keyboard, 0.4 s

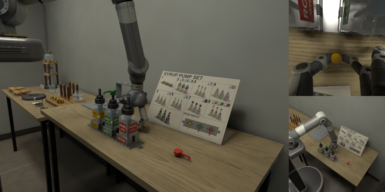R -34 353 880, -3 100 3, -72 -4 69, 25, tips 0 -26 175, 30 104 173, 0 22 178, -30 105 171. Base. Camera 381, 1 23 97, 100 -3 0

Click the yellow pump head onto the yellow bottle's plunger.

> d28 r52 w4 e1 x15 thumb 0 -13 6 index 0 -1 2 middle 0 17 12 ring 0 -4 2
